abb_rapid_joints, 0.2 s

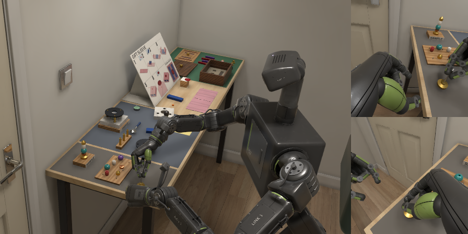R joints 16 50 -20 117 61 -54 49, 468 -173 65, 1 66 -75, 100 -2 -1, 0, tips 15 41 125, 16 55 126, 6 44 69, -10 41 62, -21 40 55. L joints 59 32 -76 101 50 -36 74, 487 -63 62, -16 -70 -70, -97 25 -3, 23, tips 15 -20 124, 15 -73 125, 6 -43 74, -10 -40 66, -21 -39 59. Torso joints 420. Base. Camera 622 1174 1094, -17 -85 -49, -99 15 8
T_ROB_R: MoveAbsJ [16.0,50.0,-20.2,116.6,60.8,-53.7,49.3], vmax, fine, tool0;
T_ROB_R: g_MoveTo 0.0;
T_ROB_R: Set_thumb [14.9,41.0,124.7];
T_ROB_R: Set_index [16.3,55.2,125.8];
T_ROB_R: Set_middle [6.4,43.8,68.9];
T_ROB_R: Set_ring [-9.7,41.3,61.6];
T_ROB_R: Set_little [-21.0,40.2,55.5];
T_ROB_L: MoveAbsJ [58.6,31.7,-76.0,101.4,50.4,-35.6,73.7], vmax, fine, tool0;
T_ROB_L: g_MoveTo 23.1;
T_ROB_L: Set_thumb [14.8,-20.1,124.1];
T_ROB_L: Set_index [15.3,-73.1,125.1];
T_ROB_L: Set_middle [6.0,-43.2,74.0];
T_ROB_L: Set_ring [-9.7,-40.1,65.9];
T_ROB_L: Set_little [-21.4,-39.2,59.4];
Set_torso [419.9];
Set_base [0.0,0.0,0.0];

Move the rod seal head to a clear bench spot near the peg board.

T_ROB_R: MoveAbsJ [15.9,50.0,-20.3,116.6,60.8,-53.7,49.3], vmax, fine, tool0;
T_ROB_R: Set_thumb [15.9,47.1,122.9];
T_ROB_R: Set_index [16.3,50.4,124.0];
T_ROB_R: Set_middle [6.3,43.8,68.8];
T_ROB_R: Set_ring [-9.8,41.5,61.5];
T_ROB_R: Set_little [-20.6,40.2,55.4];
T_ROB_L: MoveAbsJ [57.6,29.9,-77.0,100.2,47.4,-35.0,75.3], vmax, fine, tool0;
T_ROB_L: g_MoveTo 22.9;
T_ROB_L: Set_thumb [14.8,-20.0,124.1];
T_ROB_L: Set_index [14.4,-73.4,125.4];
T_ROB_L: Set_middle [5.9,-43.2,74.1];
T_ROB_L: Set_ring [-9.8,-40.2,66.0];
T_ROB_L: Set_little [-21.2,-39.2,59.5];
